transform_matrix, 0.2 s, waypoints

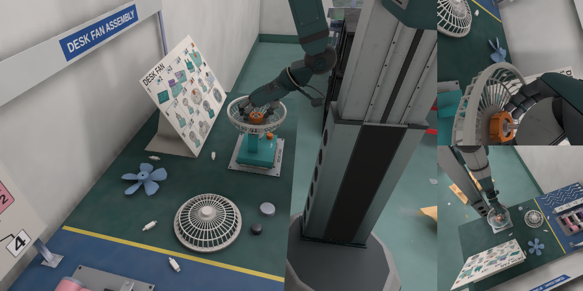R 25 -376 153, -36 -22 -91, 38 -92 7, 48, tips 15 16 125, 21 79 126, 4 79 126. Base. Camera 728 -350 608, -76 -16 -63, -17 98 -4
matrix: 0.854 0.381 -0.356 0.025 0.320 -0.922 -0.219 -0.376 -0.411 0.073 -0.909 0.153; gripper: 0.048; thumb: 0.015 0.016 0.125; index: 0.021 0.079 0.126; middle: 0.004 0.079 0.126
base: 0.000 0.000 0.000

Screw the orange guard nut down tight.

matrix: 0.707 0.540 -0.456 0.027 0.404 -0.838 -0.367 -0.374 -0.581 0.075 -0.811 0.153; gripper: 0.049; index: 0.022 0.079 0.126
